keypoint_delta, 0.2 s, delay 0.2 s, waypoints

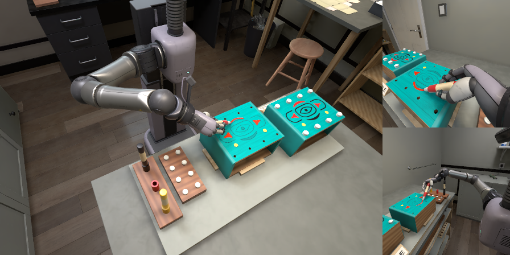R 111 517 404, 58 66 48, 64 0 -77, 11, tips 12 25 104, 20 49 105, 6 49 105, -9 37 47. Base. Camera 708, 4 80 60, 100 -4 0

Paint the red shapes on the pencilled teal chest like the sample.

R501500499507501490492501508t501515496i498491497m500494497r500500500 B500500500
